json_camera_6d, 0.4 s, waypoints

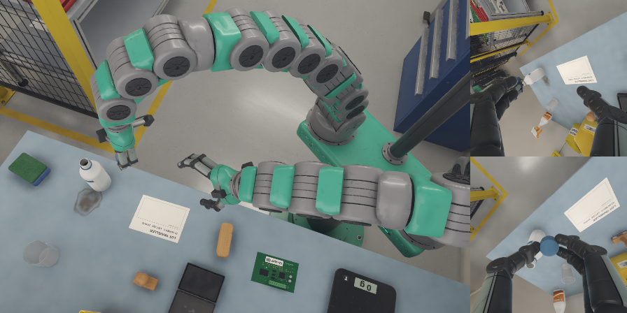R -289 -3 827, -23 48 85, 55 78 -30, 21, tips 0 -20 145, 12 18 147, -12 18 147. L -94 65 784, -69 3 72, 36 88 31, 94, tips 0 54 146, 12 -57 147, -12 -57 147. Camera 943, 6 -44 -90
{"right": {"position": [-0.289, -0.003, 0.827], "rotation": [0.804, -0.395, 0.445, 0.548, 0.783, -0.296], "gripper": 0.021, "thumb": [0.000, -0.020, 0.145], "index": [0.012, 0.018, 0.147], "middle": [-0.012, 0.018, 0.147]}, "left": {"position": [-0.094, 0.065, 0.784], "rotation": [0.623, -0.476, 0.621, 0.362, 0.879, 0.310], "gripper": 0.094, "thumb": [0.000, 0.054, 0.146], "index": [0.012, -0.057, 0.147], "middle": [-0.012, -0.057, 0.147]}}

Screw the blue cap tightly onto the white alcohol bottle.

{"right": {"position": [-0.247, -0.067, 0.794], "rotation": [0.419, -0.771, 0.479, 0.896, 0.436, -0.083], "gripper": 0.006, "thumb": [0.000, -0.010, 0.141], "index": [0.012, 0.010, 0.144], "middle": [-0.012, 0.011, 0.144]}, "left": {"position": [-0.197, 0.051, 0.805], "rotation": [0.633, -0.002, 0.774, 0.022, 1.000, -0.015], "gripper": 0.088, "thumb": [0.000, 0.053, 0.145], "index": [0.012, -0.051, 0.147], "middle": [-0.012, -0.051, 0.147]}}
